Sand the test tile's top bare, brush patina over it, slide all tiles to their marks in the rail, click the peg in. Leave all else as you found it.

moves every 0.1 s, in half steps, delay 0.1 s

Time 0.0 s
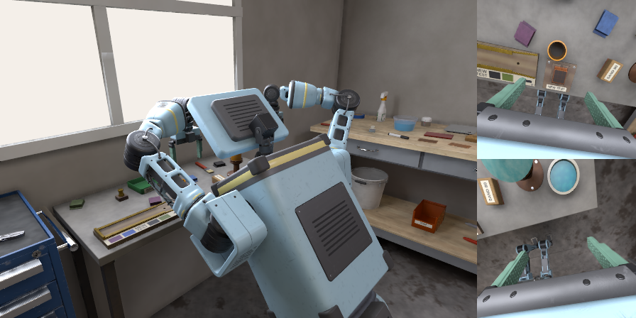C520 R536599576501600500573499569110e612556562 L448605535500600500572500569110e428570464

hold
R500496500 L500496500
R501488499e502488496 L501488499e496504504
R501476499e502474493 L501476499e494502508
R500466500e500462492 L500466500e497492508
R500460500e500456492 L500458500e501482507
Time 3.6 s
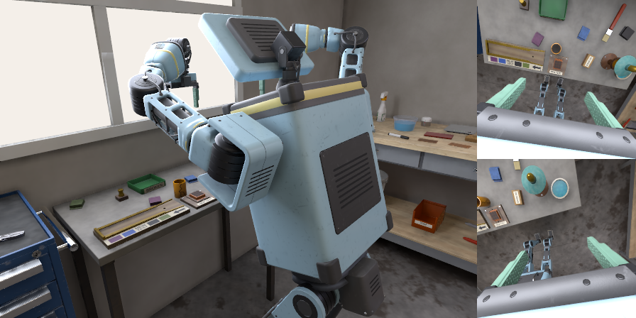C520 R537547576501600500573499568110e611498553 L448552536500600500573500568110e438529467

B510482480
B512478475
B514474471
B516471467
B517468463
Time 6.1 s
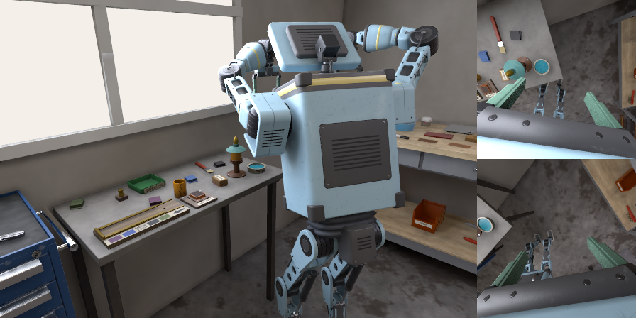C520 R633547626501600500597499526110e688498571 L536552632500600500596500526110e494528576

L497516479500500500464e472494487
L493532453e444488470
L483546432e426484456
L476556425500498500500e421492450
L466560423499494499500e419510451
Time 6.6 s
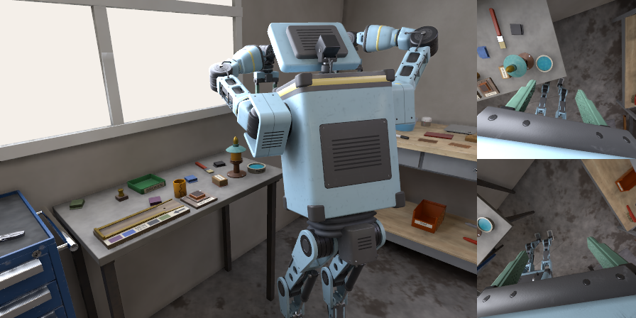C520 R633547626501600500597500526110e688498571 L533560622499600501596500527074e484527571

L457560428499492499500
L447562432497492500500
L441558437499492499500
L438558440500490500500
L438558440500490500500
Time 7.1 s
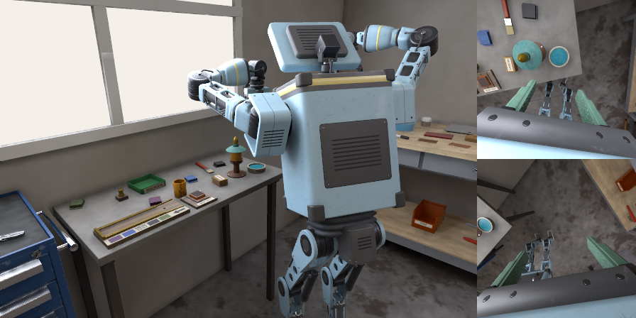C520 R634547626501600500597500526110e688498571 L520577603500600501594500533074e463533557

L438556440497490500500e443528433
L438556440497490500500
L440556441500492500500
L440560441500492500500
L437560444500490500500
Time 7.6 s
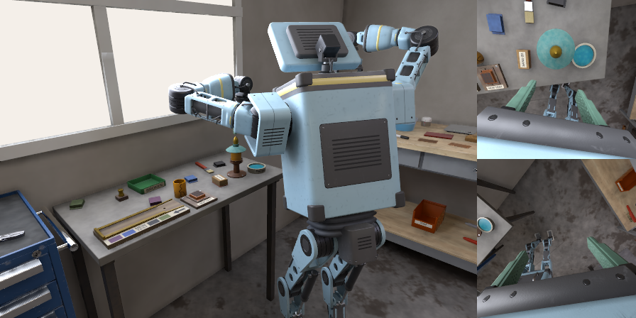C520 R634547626501600500597500526110e688498571 L504592587500600501591500541074e448542538

L438564448499490501500
L437570457499490501500
L438574467500490500500
L440580478500490500500
L443582487500490500500
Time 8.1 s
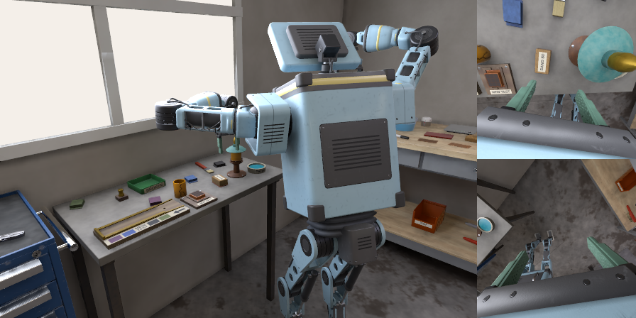C520 R634547626501600500597500526110e688498571 L487611575500600500587500550074e439554517

L448582493500490500500
L453580496500492500500
L469568498
L487552498500498500500
L497526500
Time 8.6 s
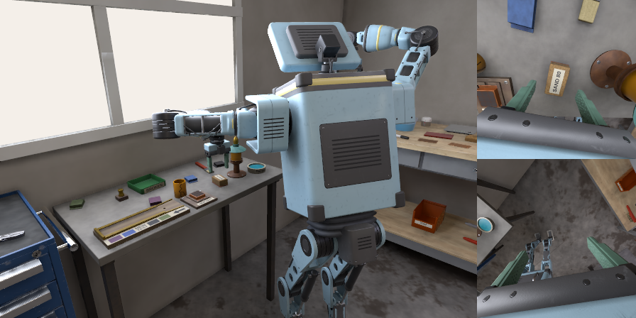C520 R633547626501600500597499526110e688498571 L476632573500600500583500555074e438561508

L500508500
hold
hold
L504514499
L507528499
L504534499501498501500
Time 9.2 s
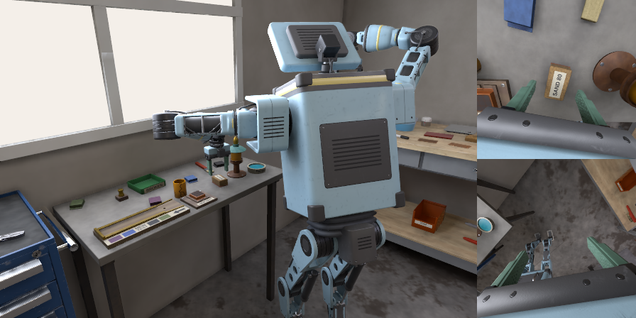C520 R634547626501600500597499526110e688498571 L476635573500600500583500556074e438562509

L501532501
L500532500500500500500
L500528500
L500516500
hold
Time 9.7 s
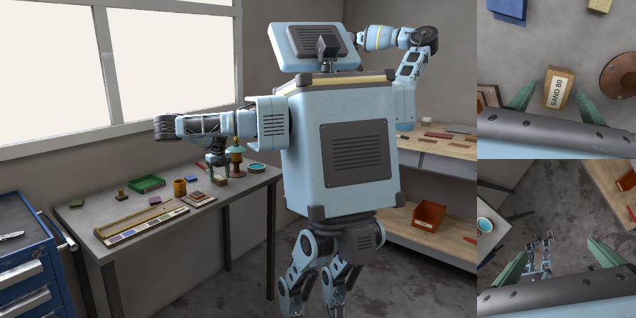C520 R633547626501600500597499526110e688498571 L476644573500600500583500556074e438565511

hold
L500500500500500500460
L500500500500500500460
L500500500500500500463
hold
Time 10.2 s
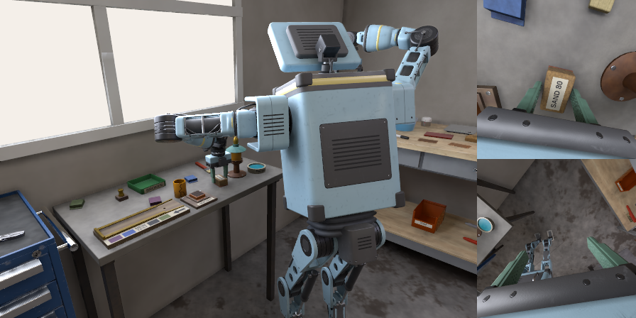C520 R634547626501600500597499526110e688498571 L476644573500600500583500556047e438565511

hold
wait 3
L500476497
L495454491
L483450469500496500500
L471460446500492500500
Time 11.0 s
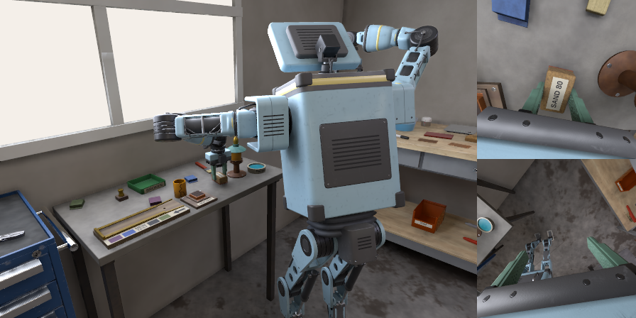C520 R633547626501600500597499526110e688498571 L476639572500600500583500556044e438564509

L459472424500490500500
L453482414500488500500
L450486411500488500500
L451484412499488501500e531500384
L453484411497488500500
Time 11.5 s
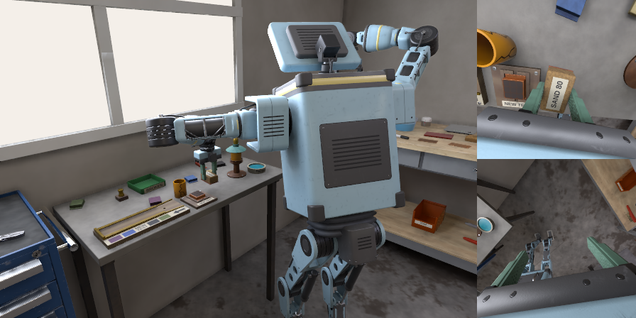C520 R633547626501600500597500526110e688498571 L467632555500600501578500563044e441561481

L455488417500488500500
L466500434500492500500
L478510460499494501500
L487510482
hold
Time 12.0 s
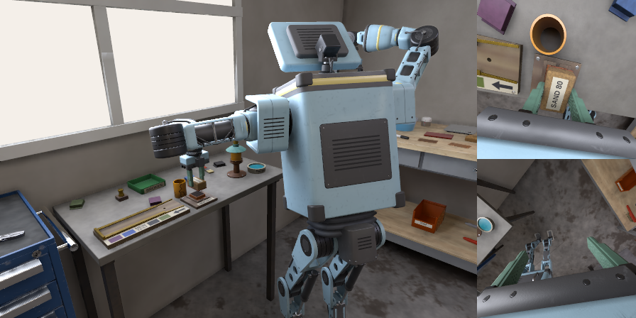C520 R634547626501600500597500526110e688498571 L456630534500600501571500570044e451560459

hold
hold
L503502500
L506518500
L507534499
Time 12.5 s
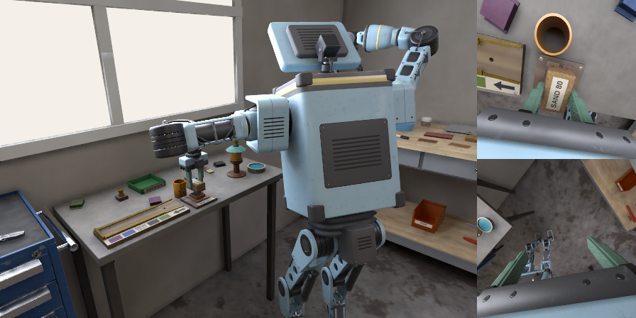C520 R634547626501600500597499526110e688498571 L455632533499600500571501571044e451560458

L504534499
L500526500
L488518511
L481516517
L490514504
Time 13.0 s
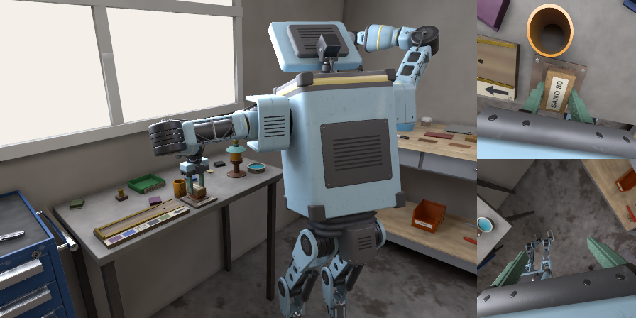C520 R634547626500600500597500526110e688498571 L455637533500600500571501571044e449560461

L508512485
L520510471
L523510469
L505510488
L485510510
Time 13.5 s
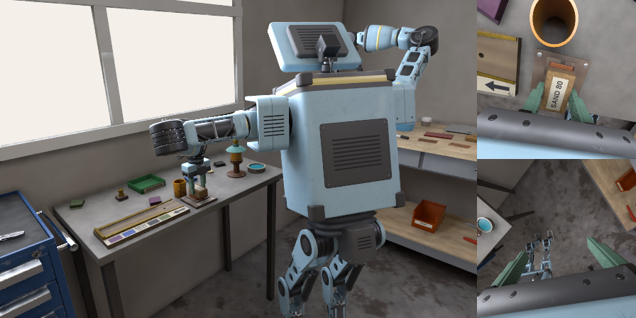C520 R634547626501600500597500526110e688498571 L457637531499600500571501571044e451559458

L472510522
L473510524
L491510505
L511510485
L524510473
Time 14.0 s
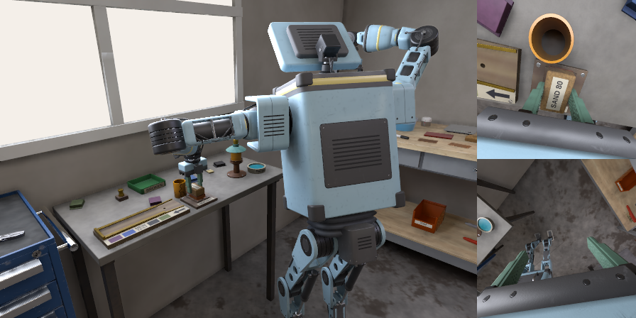C520 R634547626501600500597500526110e688498571 L454637534499600500571501571044e449559461

L527510473
L509508492
L488510513
L474510525
L476510527
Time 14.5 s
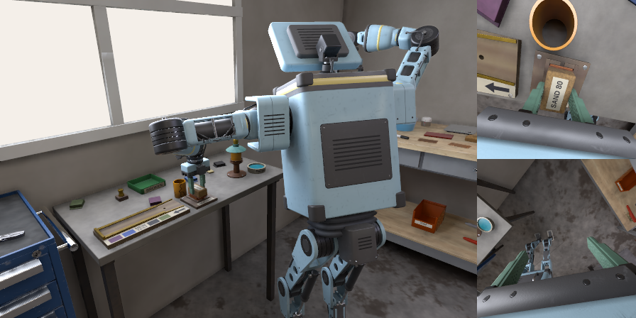C520 R634547626500600500597500526110e688498571 L456637532499600500571501571044e450558459

L494510508
L515510487
L527510473
L527510476
L507510493
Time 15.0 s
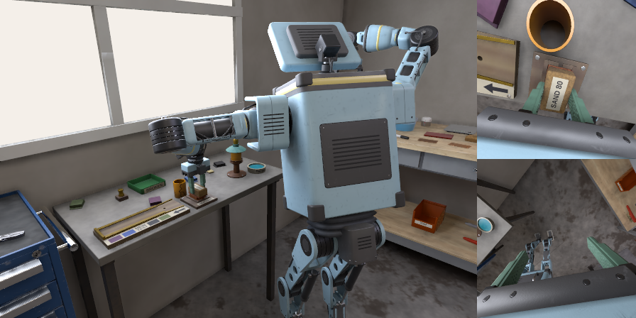C520 R634547626501600500597500526110e688498571 L457637532499600500571501571044e450558460

L488510513
L476510527
L477510526
L494510505
L514510485
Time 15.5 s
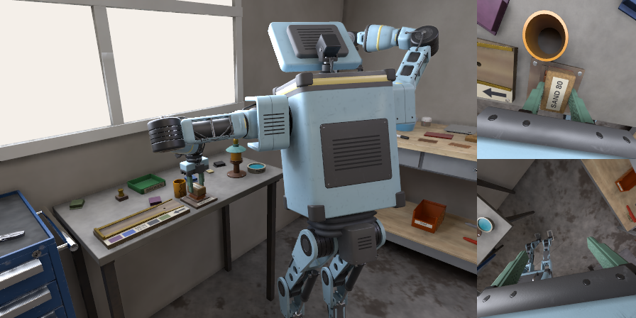C520 R634547626501600500597500526110e688498571 L455637535499600500571501571044e448558463

L524510473
L524510473
L506510492
L487510512
L473510524
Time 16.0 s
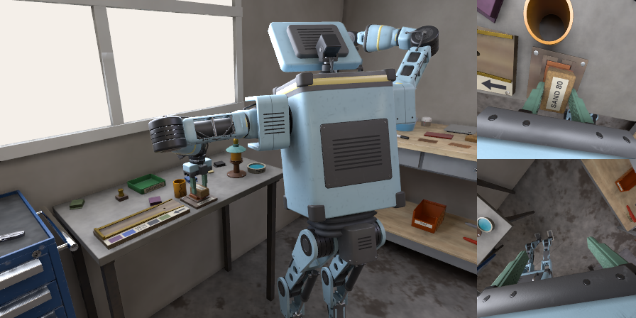C520 R634547626500600500597500526110e688498571 L458637532499600500571501571044e450557460

L472510522
L490510504
L511510482
L524510470
L524510470
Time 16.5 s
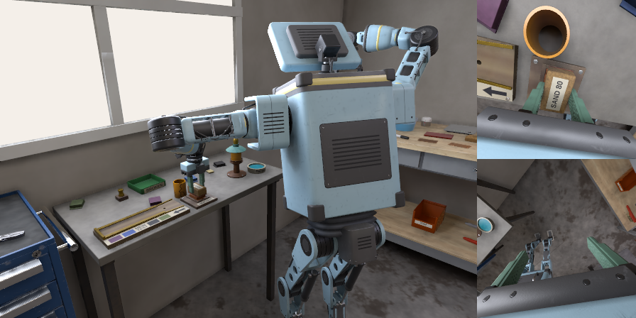C520 R634547627501600500597499526110e688498571 L455637534499600500571501571044e449557462

L503510489
L485510508
L484510512
hold
L496510501
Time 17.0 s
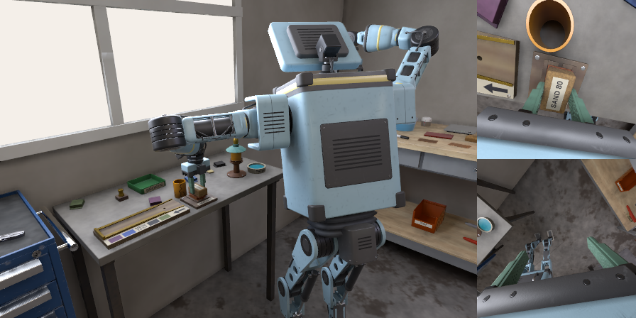C520 R634547626501600500597500526110e688498571 L456637533499600500571501571044e449556461

hold
L499498501
L501478507
L504460520501502499500
L521470548500508497500
L539494577499512499500
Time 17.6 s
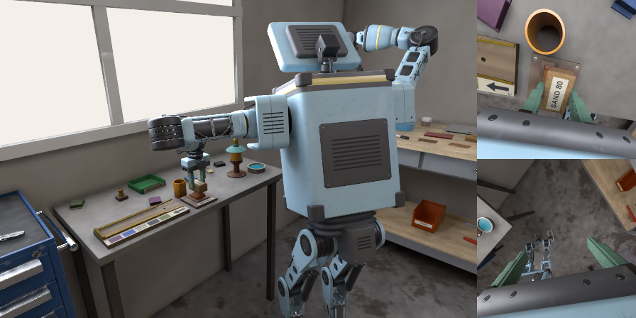C520 R633547626501600500597499526110e688498571 L457632536500600500571500570044e449556461

L546508593500512500500
L547512598500512500500
L548512596500512500500
L550512592500512500500
L541514579501512499500
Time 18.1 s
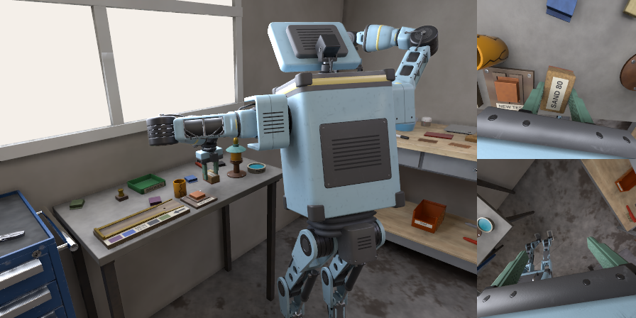C520 R633547626501600500597499526110e688498571 L469634561500600499579500561044e439561490

L530520561501510499500
L519526537e503506554
L510532518500502500500
L501532507
L501532501
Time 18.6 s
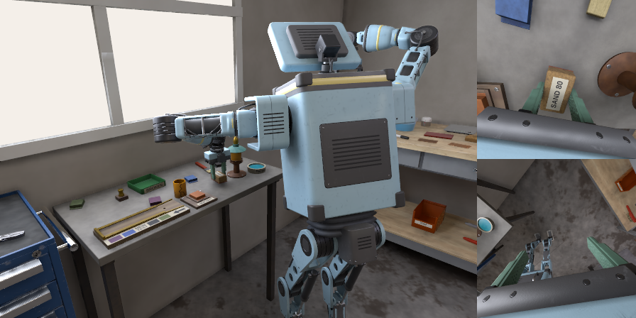C520 R634547626501600500597499526110e688498571 L476641573501600500583500556044e438565509

L500520500
hold
hold
hold
L497500500500500500518
L494500500
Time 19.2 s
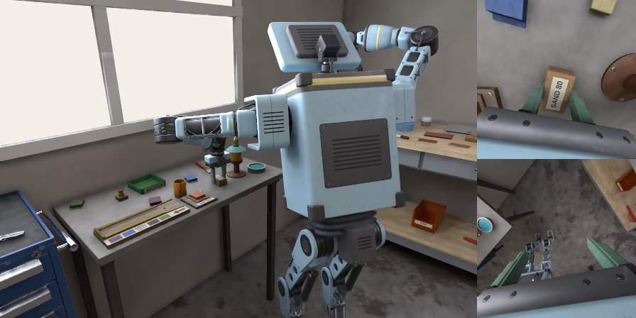C520 R634547626501600500597499526110e688498571 L476644573501600500583500556044e438566510

L494500500
hold
hold
hold
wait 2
L500474500
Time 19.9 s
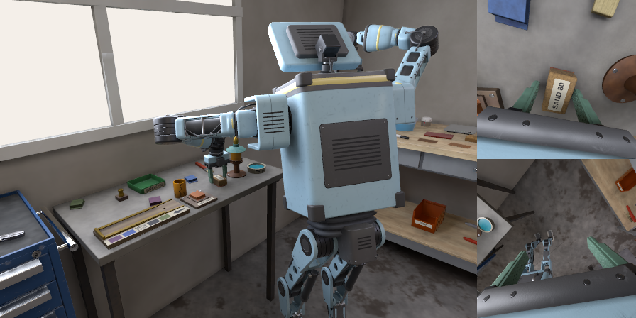C520 R634547626501600500597499526110e688498571 L475644573501600500583500556062e438566509

L498448504
L490434522497500500500
L482436543495500497500
L470454569492500494500
L461476586489502494482
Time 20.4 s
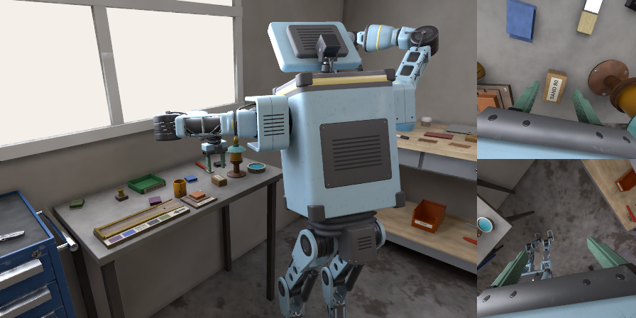C520 R634547626501600500597499526110e688498571 L472630579502600497583500556062e438563511

L459490595490502495500
L458496597492500494500e523498589
L456500598492500494500
L458500597490500495500
L462508587492500497500
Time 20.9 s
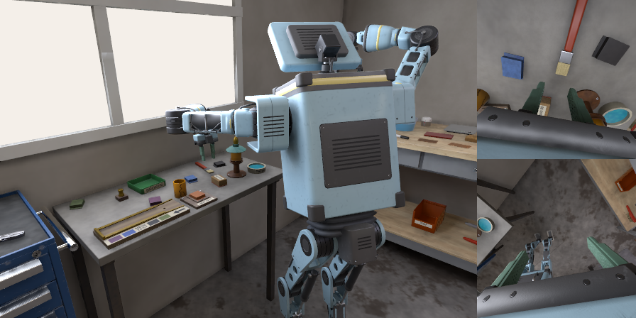C520 R634547626501600500597499526110e688498571 L461628602508599489583500556044e444563534

L464514577495502497500
L471526558495502497500
L484538536
L492538515
hold
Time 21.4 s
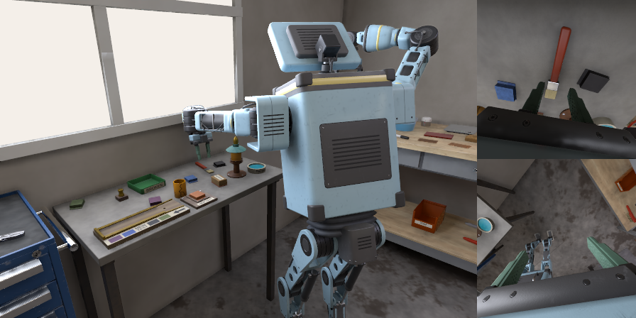C520 R634547626501600500597499526110e688498571 L454633620512598482584500555044e456567555

L497504500
hold
hold
L496516501500498500500
L490530501
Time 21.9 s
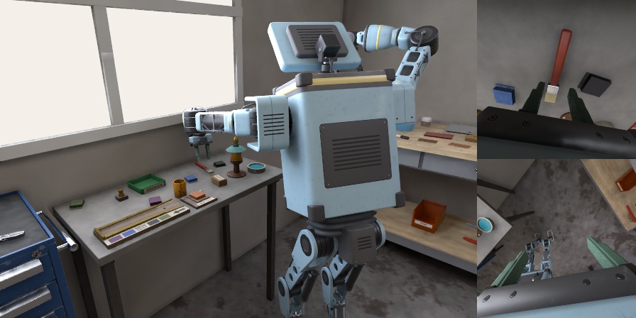C520 R634547626501600500597499526110e688498571 L453636621511598483584500555044e457568555

L493536501
L497532500
L500530500
L500528500
L500516500
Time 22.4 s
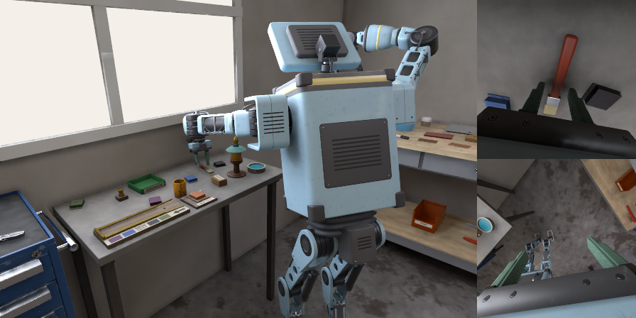C520 R634547626501600500597499526110e688498571 L452645621511598482583500555044e459573557

L500506500
hold
L500500500500500500464
hold
L500500500
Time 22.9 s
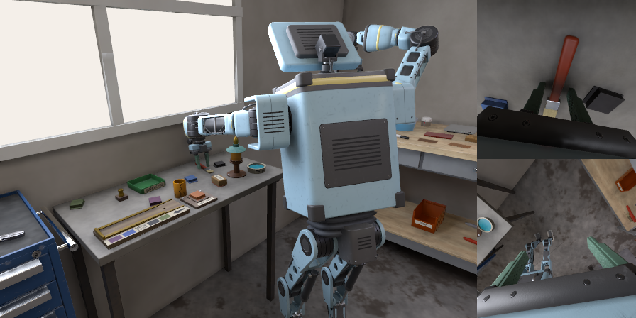C520 R634547626501600500597499526110e688498571 L452646621511598483583500555034e459574557

hold
hold
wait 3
L504474502500496500500
L508450503503492500500
L518436511505482503500
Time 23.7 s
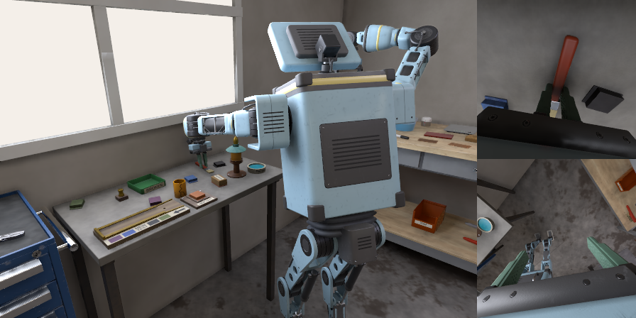C520 R633547626501600500597499526110e688498571 L452644621512598483583500556017e459573557

L530436516507474505500
L537436521507468507500
L538440522508466509500
L538442522508464509500e496466498
L538440522508464509500
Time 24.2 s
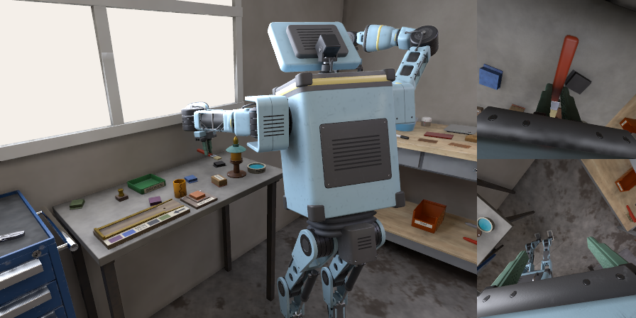C520 R634547626501600500597499526110e688498571 L460627625509599492567500575017e455565554

L540440521505466509500
L540442521505466509500
L539446516504466510500
L543450512505466512500
L545456508505464512500
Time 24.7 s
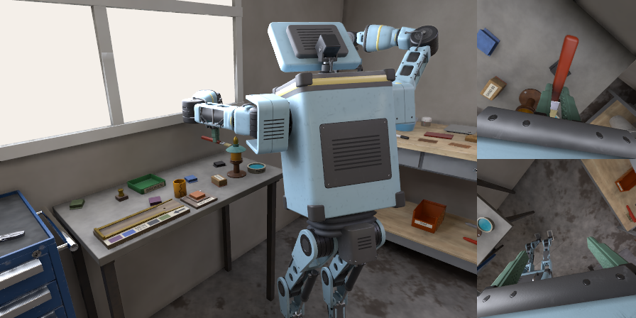C520 R634547626501600500597499526110e688498571 L470613631502600499542500591017e456556556

L547462504502464511500
L551470500502466511500
L555474496501466513500
L559480491499464511500
L560486487499464511500
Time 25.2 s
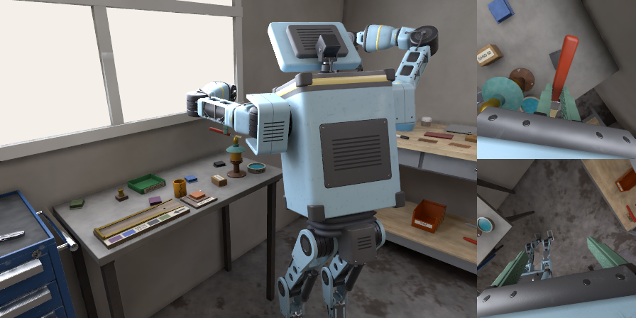C520 R633547626501600500597499526110e688498571 L482603632490600502511499599017e461551560

L563492481499466511500
L566496478498466513500
L567498476497464511500e535486528
L568500474497464511500e539484529
L568500474497464511500e544474528
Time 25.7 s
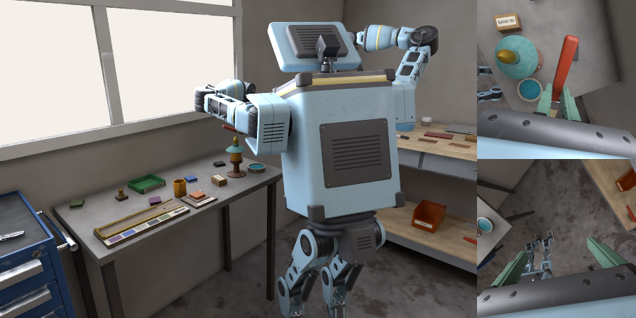C520 R633547626501600500597499526110e688498571 L501600627479598495475500597017e469547567

L567504473494466511500e547472528
L561504472494466511500e547466523
L550512469492464509500e539480519
L539516465494464508500e526496514
L528528459492464509500e515510511
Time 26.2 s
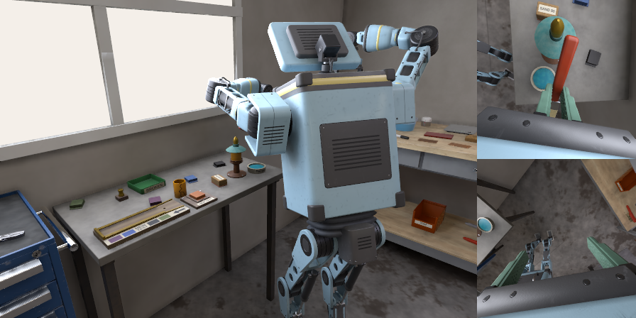C520 R634547626501600500597499526110e688498571 L517601620472595484448500586017e481540574

L515532457492466509500
L506540452491466508500
L496546450490464506500
L489550448490464506500
L487552450490468506500
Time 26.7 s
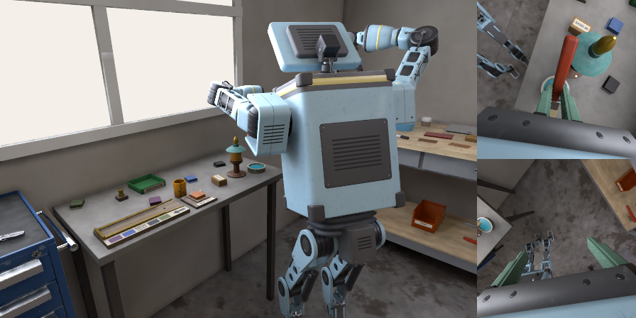C520 R634547626501600500597499526110e688498571 L522610607473590466421500561017e481545575

L490550455491472505500
L492546470494480502500
L497540487497490500500
L499526496499496501500
hold
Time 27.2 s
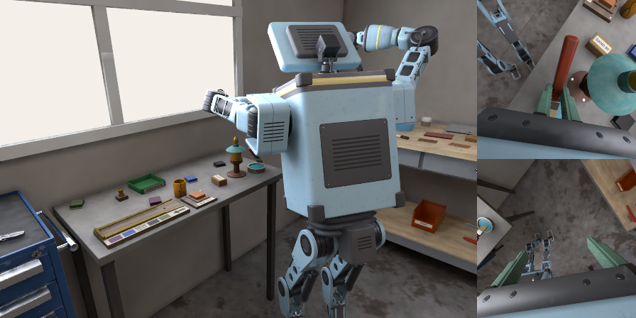C520 R633547626501600500597499526110e688498571 L519623597479587455410500543017e476553573

hold
L500500500
hold
L500504500
L500510500
L500512500
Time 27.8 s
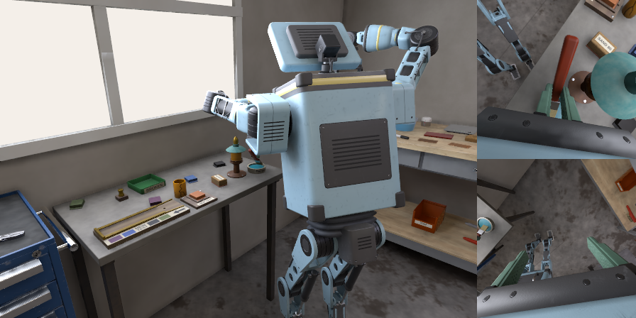C520 R634547626501600500597499526110e688498571 L519625597479587455409500542017e477553574

L500512500
L500510500
L500510500
L500510500
L500512500
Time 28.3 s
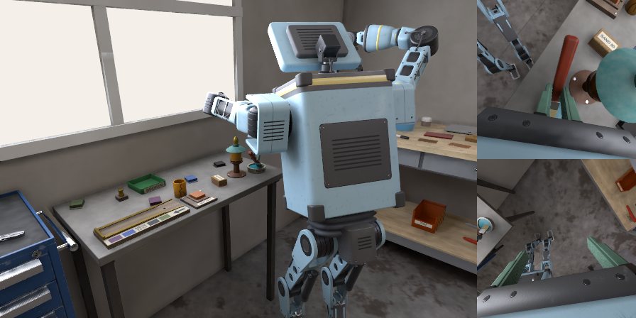C520 R634547626501600500597499526110e688498571 L519628597479587455409500542017e477555574

L500500500
hold
hold
hold
hold
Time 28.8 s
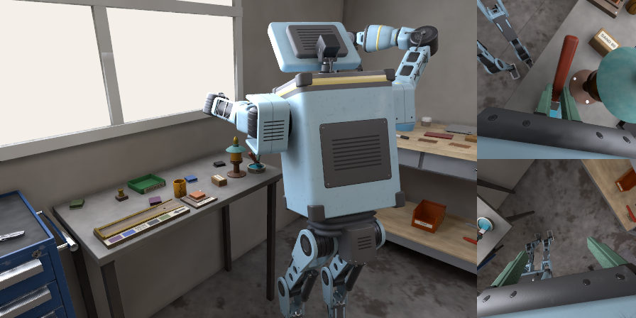C520 R634547626501600500597499526110e688498571 L519629597479587455409500542017e477555574

hold
L503476495500498500500
L507454483499494499500
L514444458500486500500
L520448429500476500500
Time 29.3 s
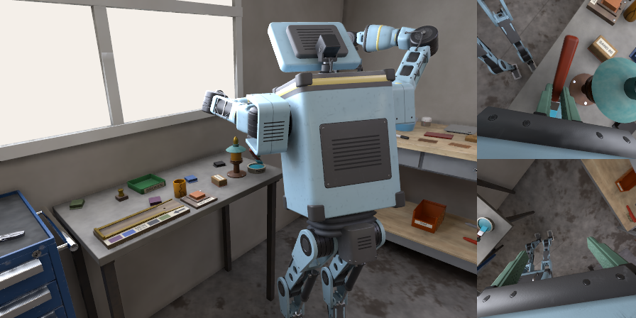C520 R634547626501600500597499526110e688498571 L520622595481587454408500539017e476553573

L522450413500470500500
L515454409499468499500
L497462406497466500500e445474444
L477474405497464500500
L459486408499464499500
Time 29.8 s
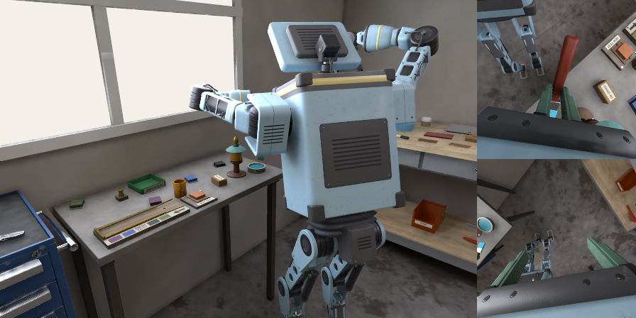C520 R634547626501600500597500526110e688498571 L523610571494587451401500512017e464546562

L445494415500468500500
L440498417499468501500
L439500420499468501500
L438500421499470499500
L437500420500470500500
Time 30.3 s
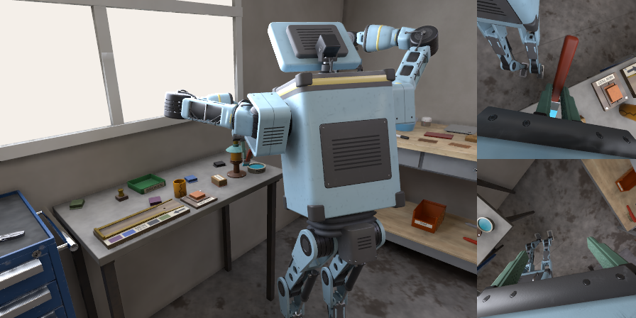C520 R634547626501600500597500526110e688498571 L508609549510587451402500481017e444548533

L437500420499470501500
L435502424499470501500
L429508435499470501500
L421516450500468500500
L414526469500466500500e533544387
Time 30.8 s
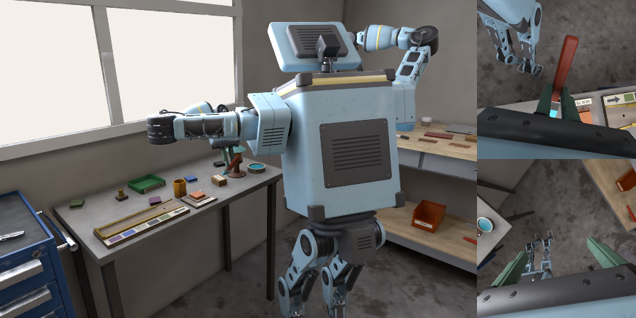C520 R634547626500600500597500526110e688498571 L490610529524587456411501454017e439559490

L409534488499468501500e527534422
L409538500499470501500
L416540508500474503500
L443542508500482503500
L470538505
